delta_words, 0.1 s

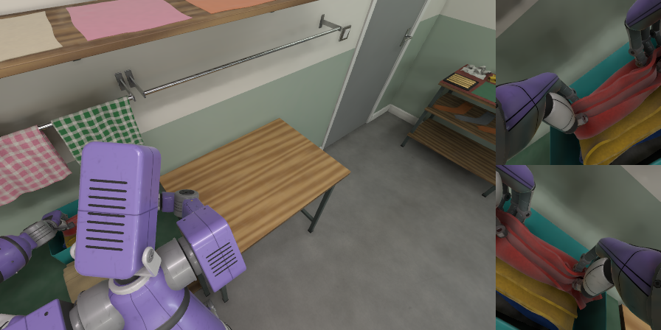R -597 933 555, -9 99 10, -63 -14 76, 0, tips 14 43 123, 25 58 126, 2 58 126, -13 52 122. L -723 932 465, -8 99 12, 55 14 -82, 1, tips 21 -42 122, 24 -59 126, 5 -57 126, -12 -51 122. Base. Camera 1052, 2 75 66, 100 -2 0

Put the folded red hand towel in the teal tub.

R right 1 near 1t505528485i495480490m502488494r500500500 L right 1 down 1 near 2 tipaway 0 close 1t499472486i496521491m500510495r500499500
